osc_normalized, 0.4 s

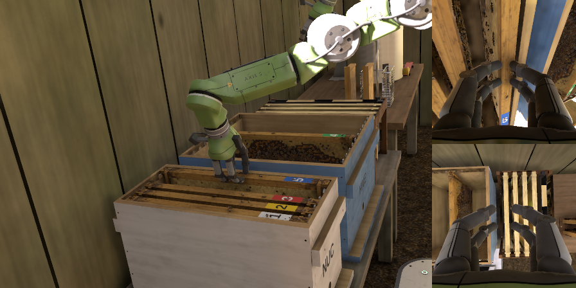R 551 -272 1044, 50 -1 -87, -1 -100 0, 25, tips 18 -21 147, 18 21 147, -18 21 147, -18 -21 147. L 570 363 812, -1 -38 -93, 0 -93 38, 11, tips 18 16 148, 18 -11 146, -18 -11 147, -18 19 148. Base. Camera 73 1298 1276, 47 -82 -33, -88 -46 -13

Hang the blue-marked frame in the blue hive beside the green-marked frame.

[-0.010, -0.007, 0.004, 0.000, 0.000, 0.000, 0.60, 0.000, 0.000, 0.000, 0.000, 0.000, 0.000, 0.000, 0.000, 0.000, 0.000, 0.000, 0.000, -0.008, 0.101, 0.115, 0.000, 0.000, 0.000, 1.00, 0.000, 0.000, 0.000, 0.000, 0.000, 0.000, 0.000, 0.000, 0.000, 0.000, 0.000, 0.000, 0.000, 0.000, 0.000]
